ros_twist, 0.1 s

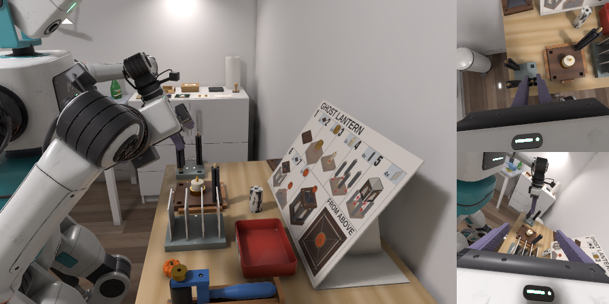R 338 -244 267, 18 90 -40, 91 0 41, 128. L 403 98 119, 39 -5 -92, -13 -99 0, 19. Camera 353 -786 469, 21 89 -40, 97 -23 0

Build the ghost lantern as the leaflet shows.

right_twist: {linear: {x: 0.000, y: 0.000, z: 0.000}, angular: {x: 0.00, y: 0.00, z: 0.00}}
right_gripper: {position: 0.128}
left_twist: {linear: {x: -0.023, y: -0.175, z: 0.088}, angular: {x: 0.00, y: 0.00, z: 0.00}}
left_gripper: {position: 0.000}
